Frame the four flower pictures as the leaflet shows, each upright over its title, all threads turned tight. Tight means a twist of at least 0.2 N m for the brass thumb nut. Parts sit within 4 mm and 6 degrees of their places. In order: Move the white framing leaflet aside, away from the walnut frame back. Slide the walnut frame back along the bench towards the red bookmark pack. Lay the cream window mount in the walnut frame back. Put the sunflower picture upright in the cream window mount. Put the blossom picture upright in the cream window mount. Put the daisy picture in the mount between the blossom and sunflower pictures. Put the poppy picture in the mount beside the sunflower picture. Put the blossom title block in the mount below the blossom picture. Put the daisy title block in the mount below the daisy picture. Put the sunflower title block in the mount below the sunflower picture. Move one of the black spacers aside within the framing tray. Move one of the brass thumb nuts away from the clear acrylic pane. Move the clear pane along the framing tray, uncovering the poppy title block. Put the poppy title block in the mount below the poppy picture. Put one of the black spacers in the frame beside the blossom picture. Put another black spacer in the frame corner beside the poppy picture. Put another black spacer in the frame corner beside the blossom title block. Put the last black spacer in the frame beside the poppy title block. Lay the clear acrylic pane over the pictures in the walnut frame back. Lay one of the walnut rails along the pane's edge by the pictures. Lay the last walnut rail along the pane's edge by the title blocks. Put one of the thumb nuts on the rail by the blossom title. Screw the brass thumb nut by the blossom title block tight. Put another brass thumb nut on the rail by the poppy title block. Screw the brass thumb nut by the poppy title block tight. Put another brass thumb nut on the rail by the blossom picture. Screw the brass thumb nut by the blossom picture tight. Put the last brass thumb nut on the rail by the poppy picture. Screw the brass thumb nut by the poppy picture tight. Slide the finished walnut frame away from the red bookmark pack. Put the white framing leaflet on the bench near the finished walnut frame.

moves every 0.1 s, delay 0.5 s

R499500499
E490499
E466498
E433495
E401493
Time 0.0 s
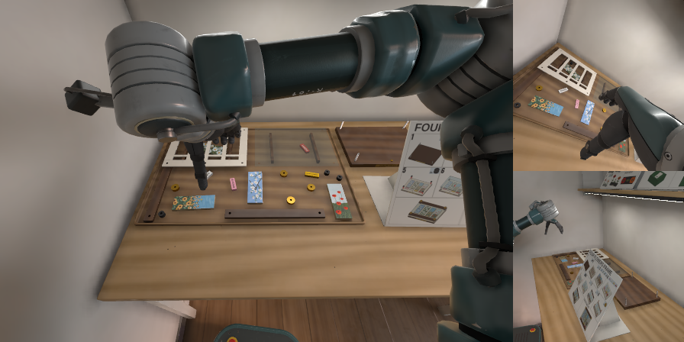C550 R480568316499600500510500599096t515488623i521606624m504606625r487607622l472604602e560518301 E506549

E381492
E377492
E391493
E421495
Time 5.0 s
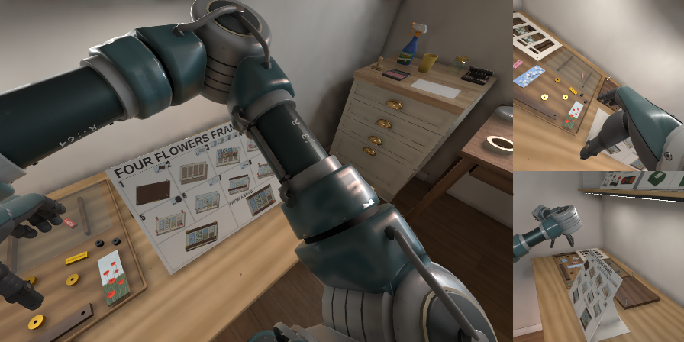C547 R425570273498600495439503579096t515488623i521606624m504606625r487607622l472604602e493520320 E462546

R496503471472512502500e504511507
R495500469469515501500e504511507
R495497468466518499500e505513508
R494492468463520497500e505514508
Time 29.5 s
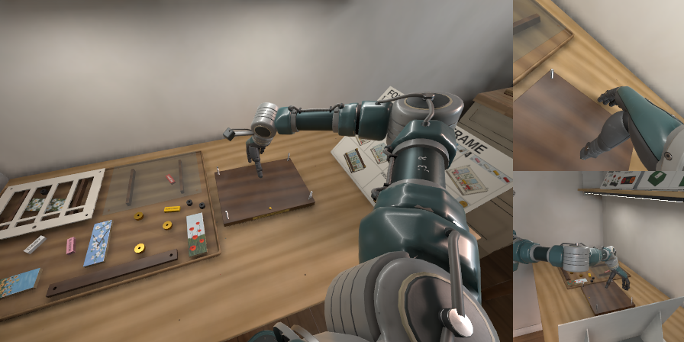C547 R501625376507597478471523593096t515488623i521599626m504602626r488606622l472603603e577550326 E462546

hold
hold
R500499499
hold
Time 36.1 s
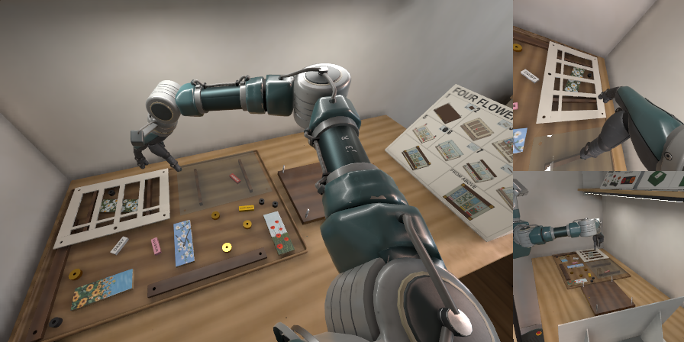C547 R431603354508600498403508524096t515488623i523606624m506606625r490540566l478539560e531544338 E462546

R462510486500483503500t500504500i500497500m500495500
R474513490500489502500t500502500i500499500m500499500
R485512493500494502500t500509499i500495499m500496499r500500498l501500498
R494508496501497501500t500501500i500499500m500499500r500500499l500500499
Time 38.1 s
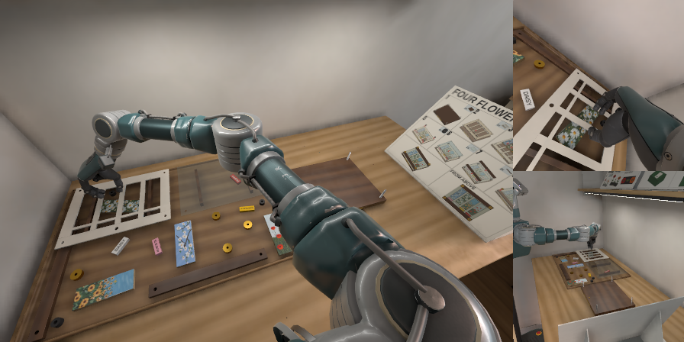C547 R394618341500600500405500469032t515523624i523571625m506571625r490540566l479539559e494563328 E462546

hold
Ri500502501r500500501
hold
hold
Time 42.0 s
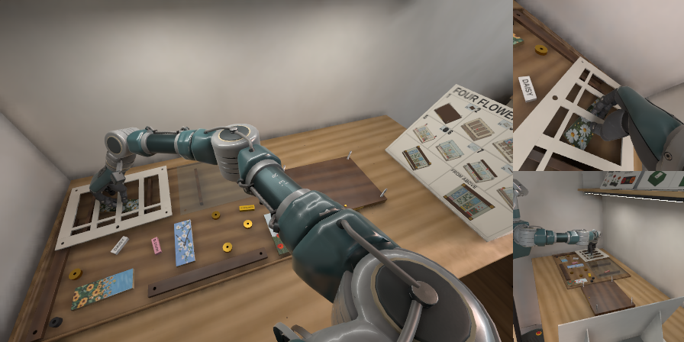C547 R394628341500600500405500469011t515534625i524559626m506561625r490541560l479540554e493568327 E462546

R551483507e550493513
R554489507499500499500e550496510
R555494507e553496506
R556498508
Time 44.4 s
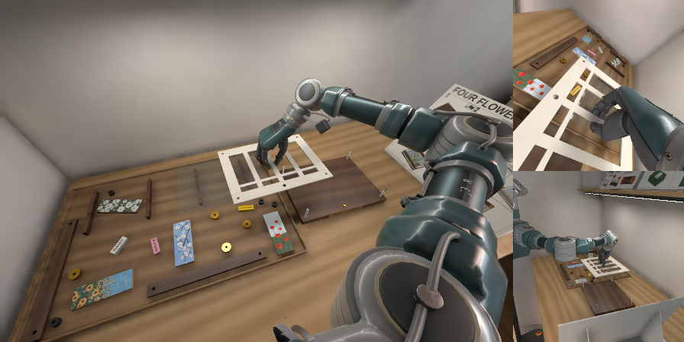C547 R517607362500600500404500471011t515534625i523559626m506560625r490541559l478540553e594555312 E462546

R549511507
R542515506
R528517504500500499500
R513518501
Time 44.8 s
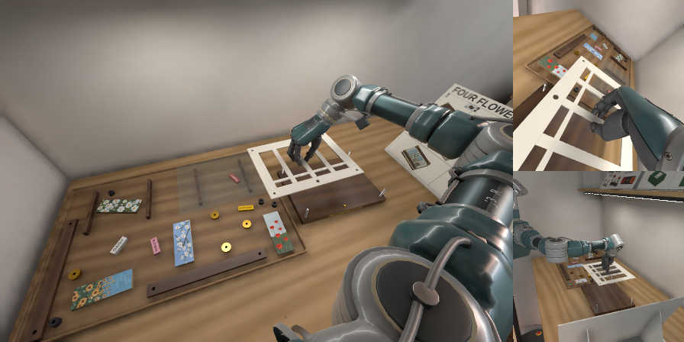C547 R541608366500600500404500471011t515534625i523559626m506560625r490541559l478540553e600553304 E462546

R503514499
hold
hold
hold
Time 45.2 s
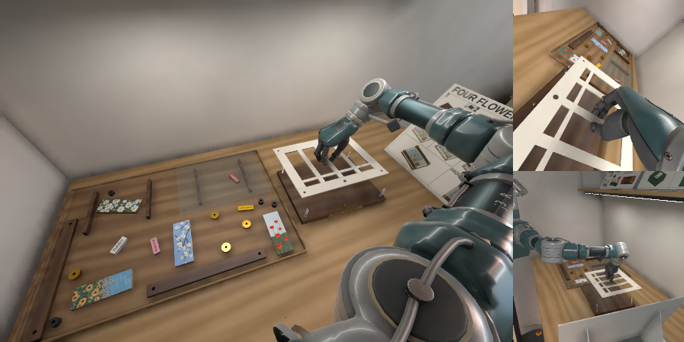C547 R563612369500600500404500472011t515534625i523559626m506560625r490541559l478540553e602553301 E462546

hold
hold
hold
R499498499
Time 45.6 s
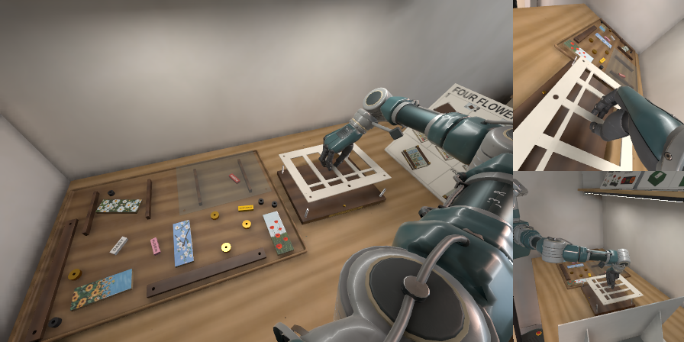C547 R566618370500600500404500472011t515534625i523559626m506560625r490541559l478540553e602553302 E462546

hold
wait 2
R499500493500501500500
R498501487
R498501484500501500500e508502490
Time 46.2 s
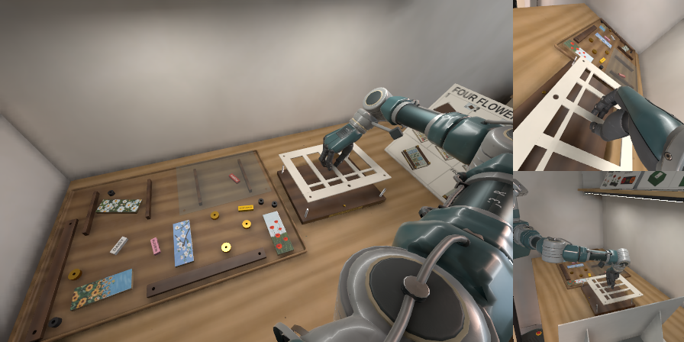C547 R566618370500600500404500472011t515534625i523559626m506560625r490541559l478540553e602553302 E462546

R498501485500502500500e508503490
R498501486
R498502487499501501500
R498503491499501500500
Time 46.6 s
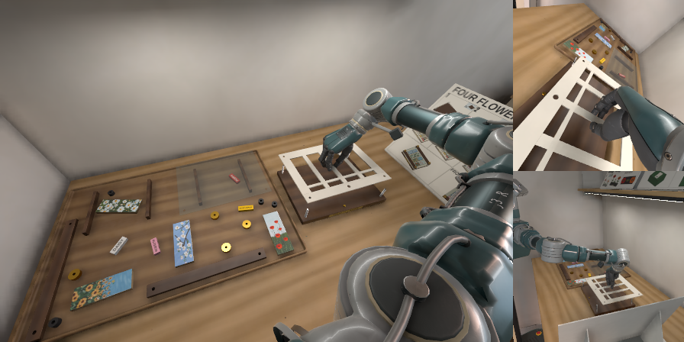C547 R566618368501600500404501473011t515534625i523559626m506560625r490541559l478540553e602553301 E462546

R499503496
hold
hold
hold
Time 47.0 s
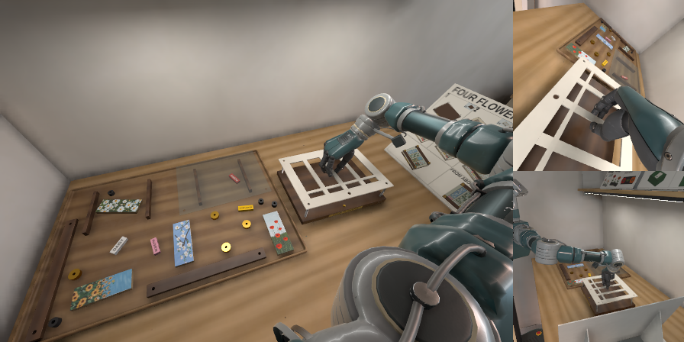C547 R565619363501600500403501475011t515534625i523559626m506560625r490541559l478540553e605553296 E462546

R500500499
R500501499
R499501499
R499502499
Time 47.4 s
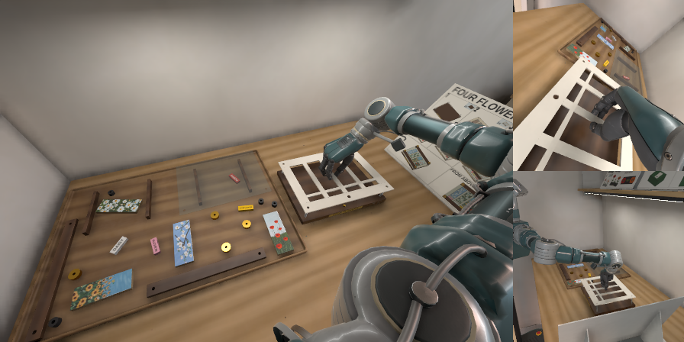C547 R565621361501600499403500476011t515534625i523559626m506560625r490541559l478540553e606552295 E462546

R500502498
R500502498
hold
hold
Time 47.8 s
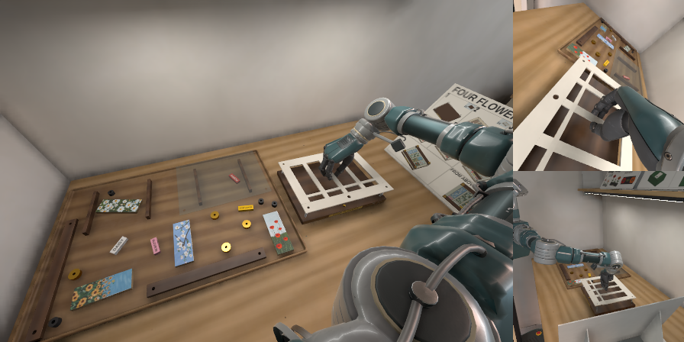C547 R565621362501600499403500476011t515534625i523559626m506560625r490541559l478540553e606552295 E462546

hold
R500504499501500501500
R500509499
R500511499
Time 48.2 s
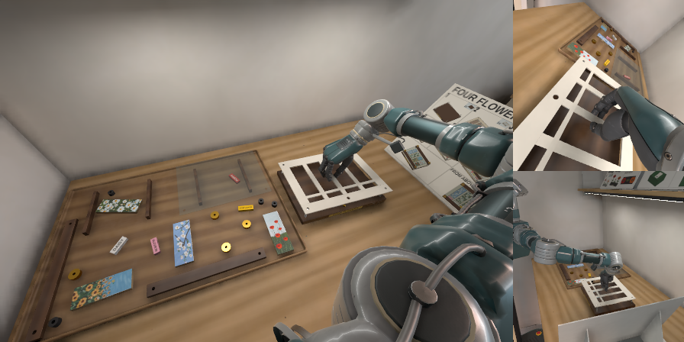C547 R565622361501600499403500476011t515534625i523559626m506560625r490541559l478540553e606552296 E462546

R499511498
R500511499
R500510499t500505499i500496499m500499500
Rt500502500i500499500
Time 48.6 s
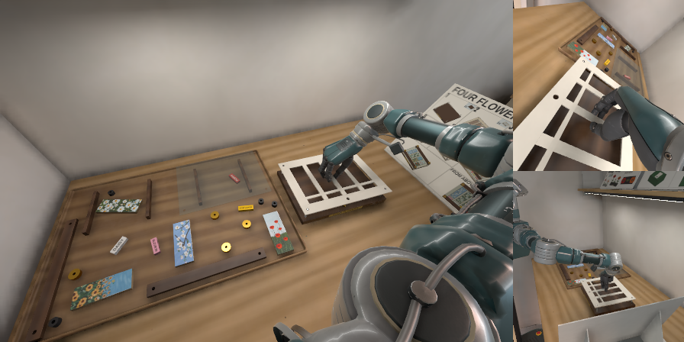C547 R565623361500600499403500476011t515534625i523559626m506560625r490541559l478540553e606552296 E462546

R499501499t500499500i500501500m500501500
Rt500499500i499501500m500501500
Rt500498500i500502500m500502500
Rt500497500i500502500m500503500
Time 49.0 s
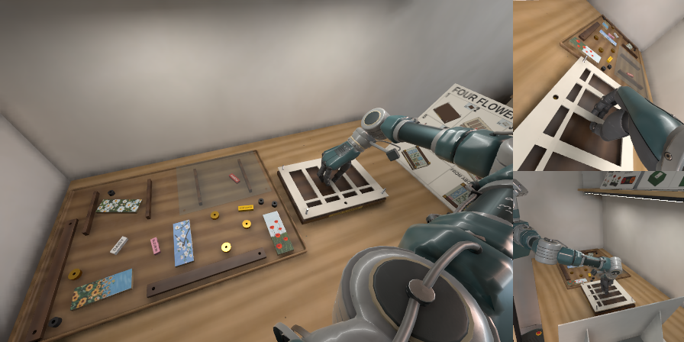C547 R565629362500600500403500476011t515534625i523559626m506560625r490541559l478540553e605553297 E462546

Rt500493500i500507500m500506500r500500501l500500501
R500500498t500491500i500509500r500500503l500500502
Rt500491500i500508499m500502500r500500504l500500503
R500500499t500493500i500505499l500500503
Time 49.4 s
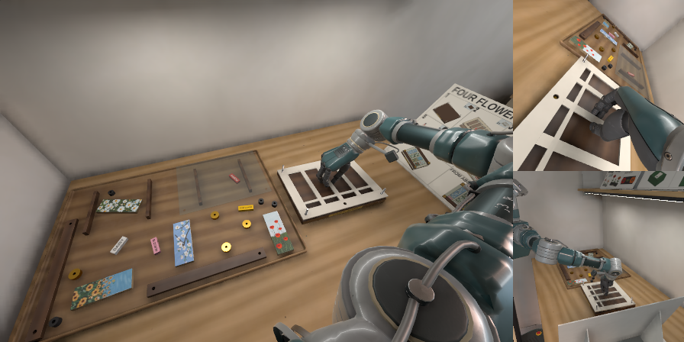C547 R565630362500600500403500476013t515533625i523561626m506562625r490541559l478540553e605553298 E462546

Ri500501500r500500502
Rt499500500i500501500r500499504l501499503
Rt500507499i500498500m500498499r500499502l501499501
Rt500508499r500500498l501500498
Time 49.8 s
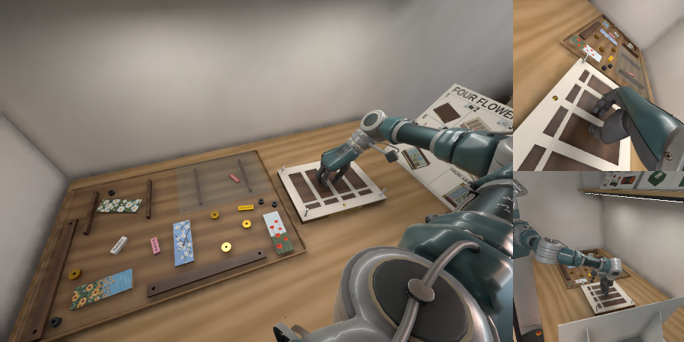C547 R565630361500600500403500476025t515527624i523567626m506567625r490541561l478540555e605553298 E462546

Ri500498500
Rm500499500r500500497
Rt500502500i500499500r500500497l500500498
R499494499t500495501i500499500m500502501r500499503l500499503
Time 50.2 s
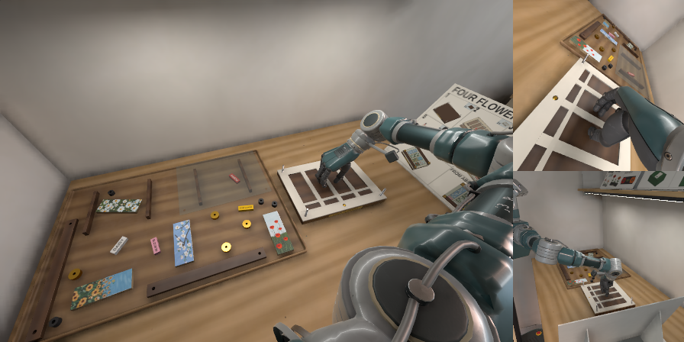C547 R565630362500600500403500476030t515524624i523570625m506567625r490541565l478540558e605553298 E462546

R499486499r500499503l500499504
R500479499
R500477498r500500502
R499478498
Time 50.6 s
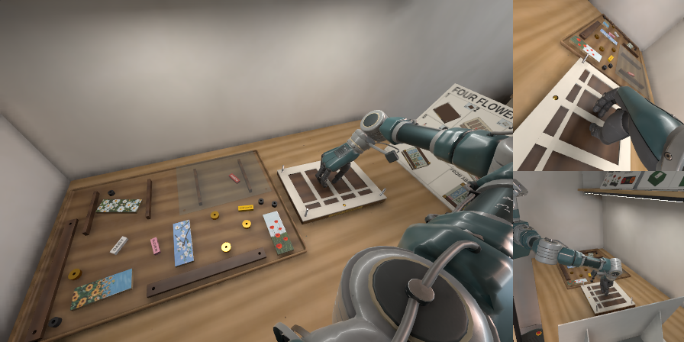C547 R565630362500600500403500476020t515531623i523568625m506565624r490541562l479540556e605553298 E462546

R499478499
R500482499
hold
R499498499
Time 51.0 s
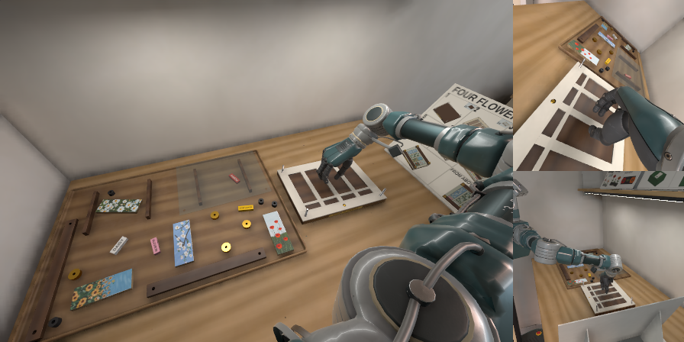C547 R565625362500600500403500476025t515527624i523567625m506567625r490540564l478539559e606552296 E462546

hold
hold
hold
R487494496500503500500
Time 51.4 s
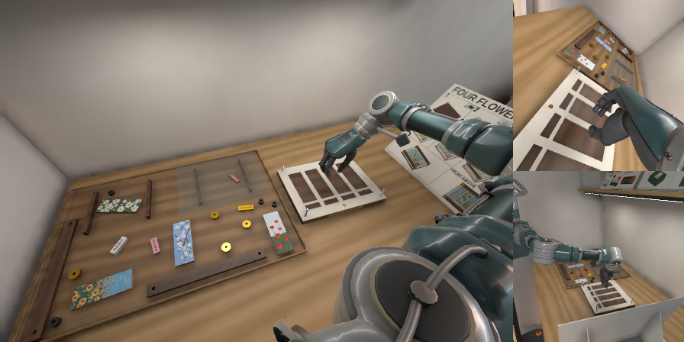C547 R565616361500600500403500476026t515526624i523567625m506567625r490540566l478539559e607552294 E462546

R473489493500506500500t500497500i500503500m500504500
R458489489500510500500t500491500i500509500m500509500
R449492486500512500500t500486500i500514500m500514500e502501497
R442495484500514500500t500485500i500515500m500515500e500502500
R439496483501515500500e498501504
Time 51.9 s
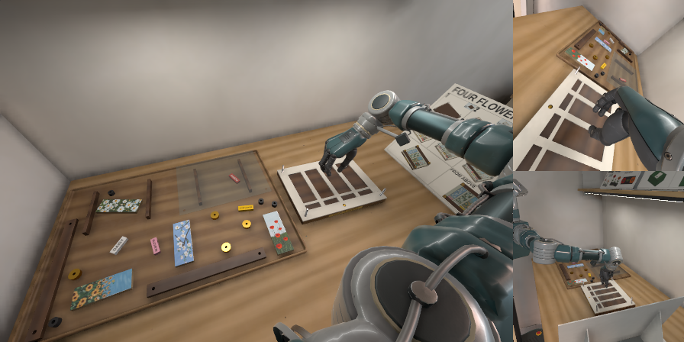C547 R565616361500600500403500476026t515526624i523567625m506567625r490540566l478539559e607552294 E462546

R438498480500515500500
R438498478500515501500m500501500
R438499477500515501500
R439499476501515500500
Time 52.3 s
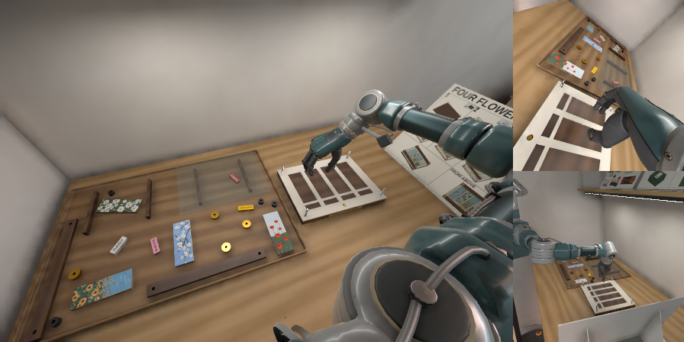C547 R549612358500600499401500489043t515518624i523576625m506576625r490540566l478539559e608551293 E462546

R439500474500516500500
R440500473500516501500
R441499472500516501500
R442499471500516500500
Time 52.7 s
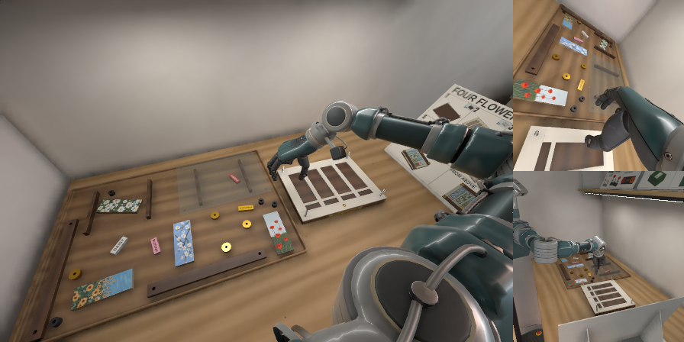C547 R523612350501600499401501511063t515508624i523586625m506586625r490540566l478539559e606552296 E462546

R442499470500516500500e449514543
R443499469501516500500e438514542
R444499467501515500500e428514538
R444500466501515500500e421514533
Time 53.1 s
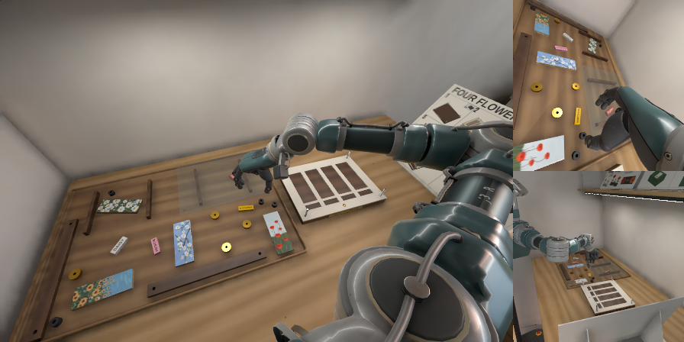C547 R497612340500600500406501533063t515508624i523586625m506586625r490540566l478539559e597554309 E462546

R445499464500516500500e413513524
R446499463500516500500e411512514
R447499462501515500500e410510503
R448501461501515500500e412509493
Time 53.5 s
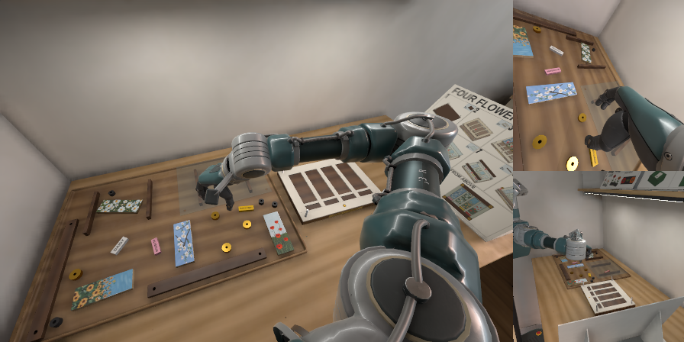C547 R472612328500600500416501554063t515508624i523586625m506586625r490540566l478539559e575561327 E462546

R449503460501515500500e415509483
R451506459500515500500e421507475
R454511459500514500500e429493472
R458516463501513500500e437485469
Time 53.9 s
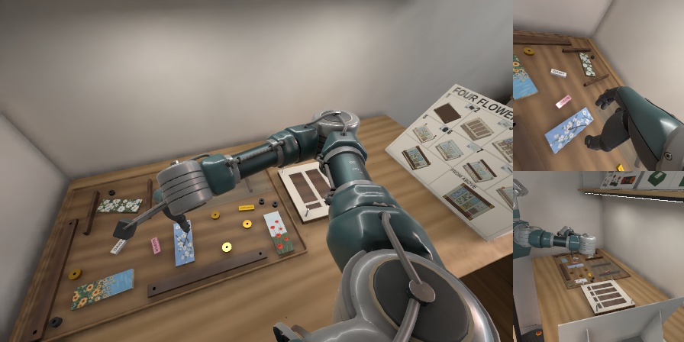C547 R449611313500600499430500572063t515508624i523586625m506586625r490540566l478539559e538566338 E462546

R466520470501510500500e453496471
R475522476500507501500
R486521485500504501500
R493518492500502501500
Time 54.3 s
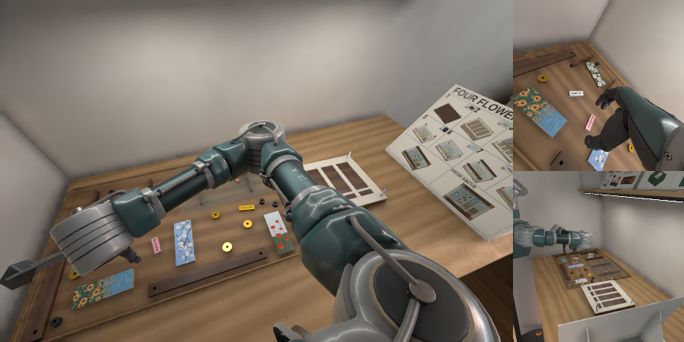C547 R427613297500600500448501585063t515508624i523586625m506586625r490540566l478539559e502569331 E462546

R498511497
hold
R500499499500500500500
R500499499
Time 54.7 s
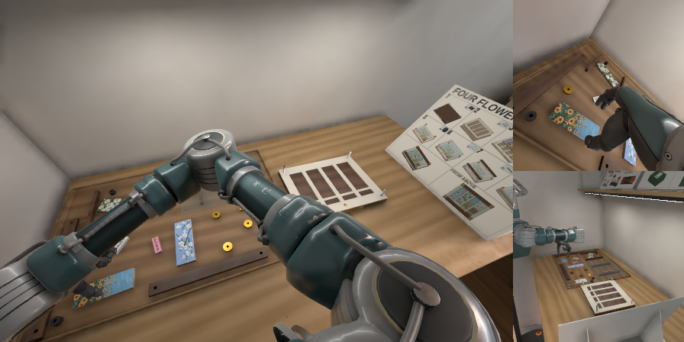C547 R413621284501600500462500592063t515508624i523586625m506586625r490540566l478539559e481568319 E462546

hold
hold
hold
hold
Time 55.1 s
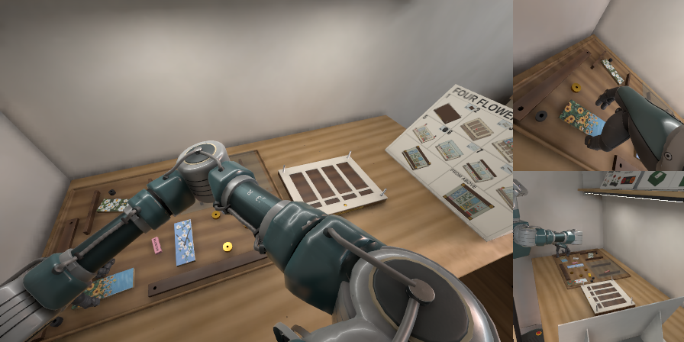C547 R411626282500600500464500593063t515508624i523586625m506586625r490540566l478539559e479571317 E462546

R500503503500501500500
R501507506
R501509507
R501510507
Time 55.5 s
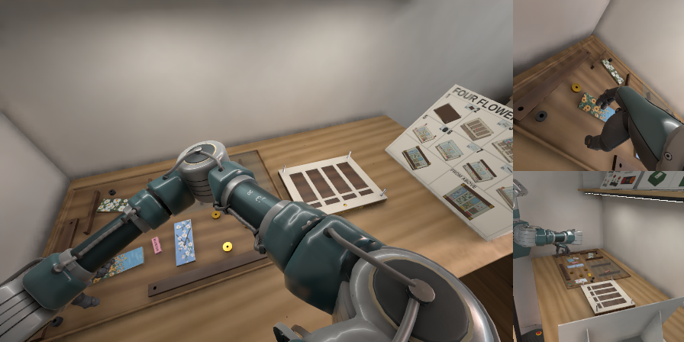C547 R411626282500600500464500593063t515508624i523586625m506586625r490540566l478539559e478571317 E462546

R501511504500501500500
R501512500t500503500i500497500m500497500
R500510498t500506500i500494500m500495500
R500510498e500502499
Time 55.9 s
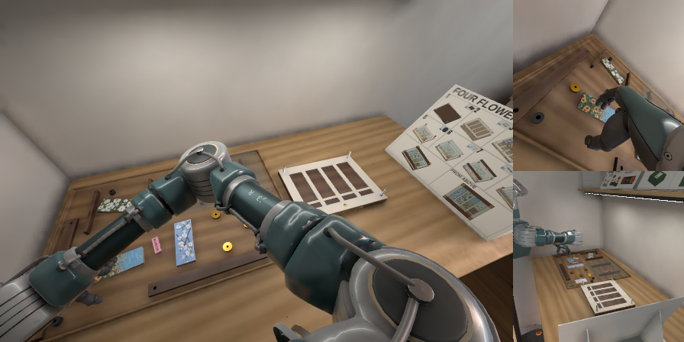C547 R411628284500600500465500594063t515508624i523586625m506586625r490540566l478539559e479572317 E462546

R500510497t500505500i500494500m500495501
R501510497t500504500i500494500
Rt500504500m500496501
Rt500503500m500496501
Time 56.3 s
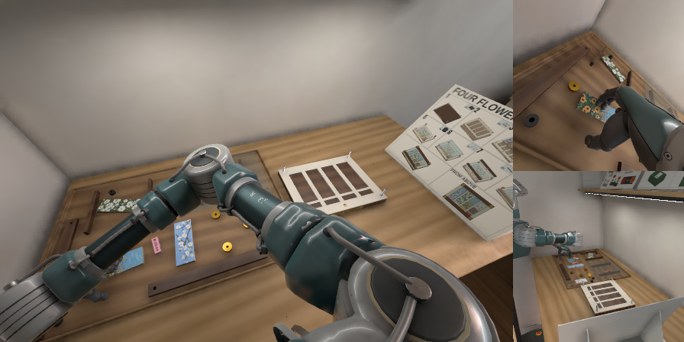C547 R411631286500600500466500594062t515508624i523586625m506585625r490540566l478539559e480574317 E462546

Rt500503500m500496501
Rt500503500i500495501m500496501
Rt500503500
Rt500503500
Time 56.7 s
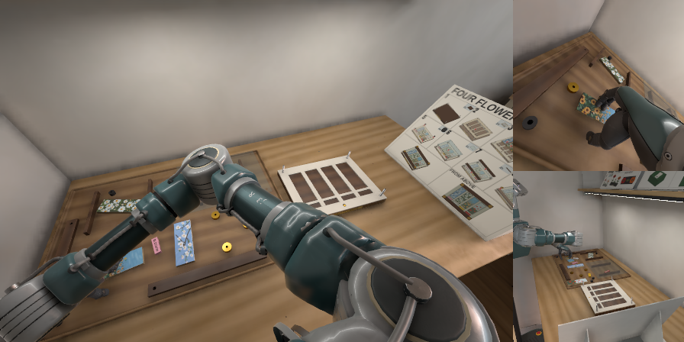C547 R410632287499600503466497594052t515515624i523582625m506582624r490540566l478539559e479574317 E462546

Rt500503500i501500500m500496501
Rt500503500m500500501
R502508495t499503500
R501506495t499503500m500500501
R501506496t500503500i500499500m500500501
Rt500503500i500499500
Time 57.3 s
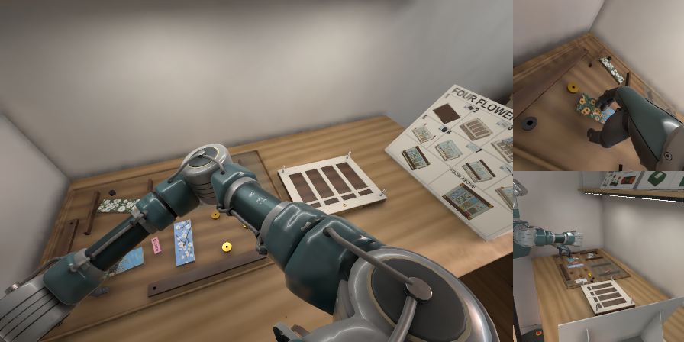C547 R410632287498600503466497594046t515521624i523582626m506581625r490540566l478539559e479574317 E462546

Rt500503500
Rt500503500i500499500m501500500
Rt500492500i500494500m501494500
Rt500486500i500495500m501495501
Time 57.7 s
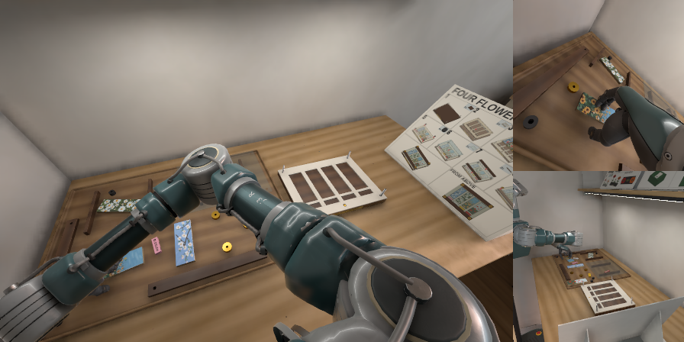C547 R410632287499600502466497594044t515524624i524583625m506583625r490540566l478539559e479574317 E462546

Ri500494500m500495501
Rm500496501
Ri500494500m500496501
R502501496
R502494496t500498500i500498500m500498501
R501488497t500494500i500506501m500502501
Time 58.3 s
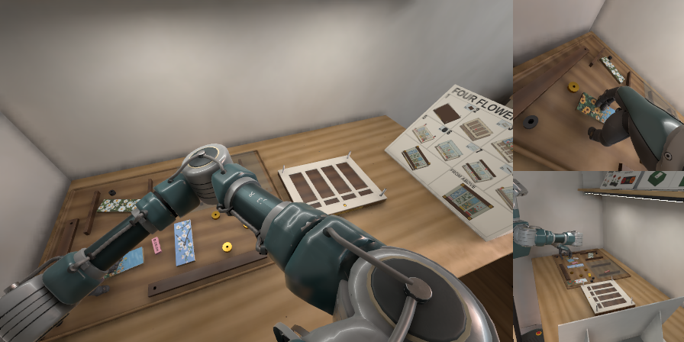C547 R410632287499600502466498594047t515520624i524583625m506582625r490540566l478539559e480574317 E462546

R500484499i500508500m500506500
R500489499i500506500
R500495499m500503499
hold
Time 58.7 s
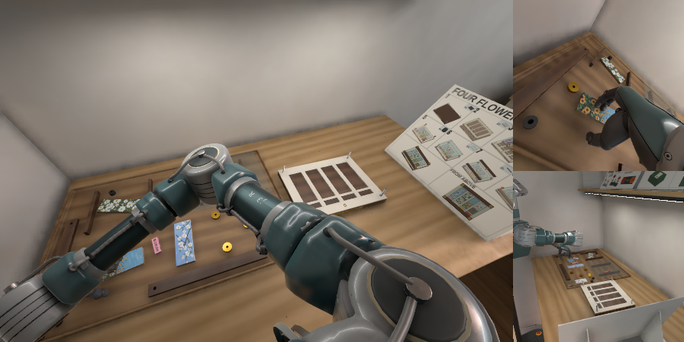C547 R410632286499600502466498594051t515514624i524578625m506581625r490540566l478539559e480574317 E462546

hold
hold
hold
hold
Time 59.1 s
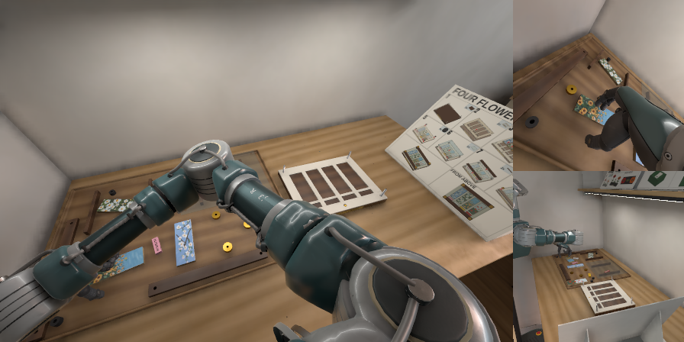C547 R411627286500600500466500594061t515509624i524585625m506584626r490540566l478539559e480572318 E462546

hold
R501501499
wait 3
R500496500500490500500
R501492501500480500500e514487514
R502492503500472500500e522483520
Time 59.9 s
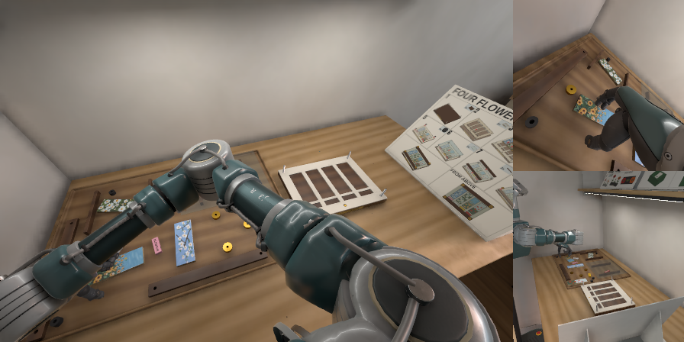C547 R411627286500600500465500594062t515508624i524586626m506586625r490540566l478539559e480572318 E462546

R503494503500466500500e527485521
R503496504500462500500e533489522
R502498504499460500500e534489520
R502499503499460500500e532489517
R502499503499460500500
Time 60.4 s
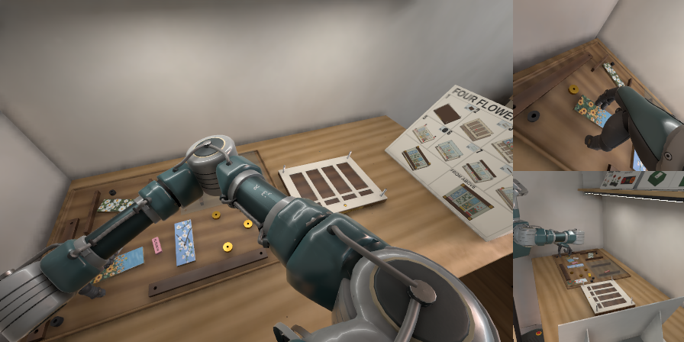C547 R411625286500600500452500588062t515508624i524586626m506586625r490540566l478539559e483569321 E462546

R502500503499459500500
R502500504499460501500
R502500504499463501500
R501500504499466500500e503482502
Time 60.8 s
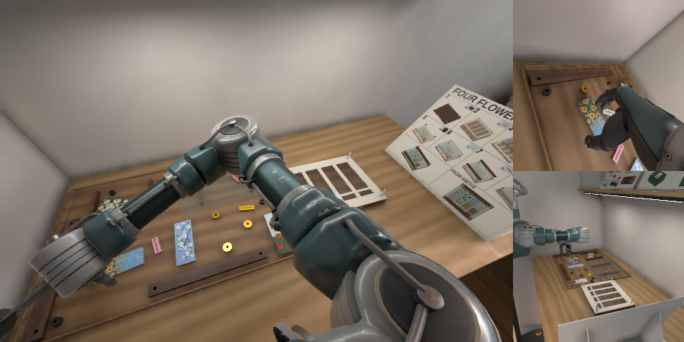C547 R412623288501600500414500551062t515508624i524586626m506586625r490540566l478539559e495564329 E462546

R500499503499468500500e499492500
R499498502499468501500
R501500502500467501500e498526498
R502500503500464500500
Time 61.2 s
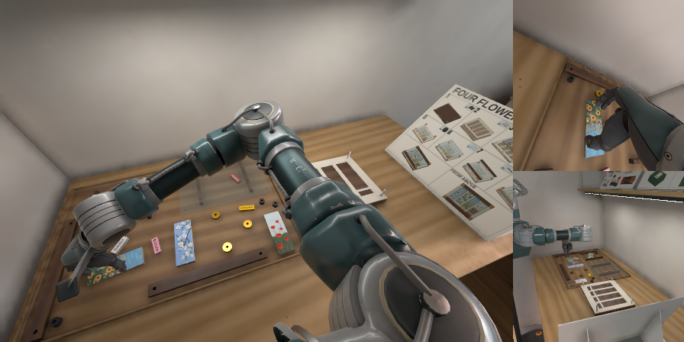C547 R413623289501600501400501501062t515508624i524586626m506586625r490540566l478539559e506559334 E462546

R502500503500461500500
R501500503500459500500
R501500503500459500500
R501501504500459500500e466504483
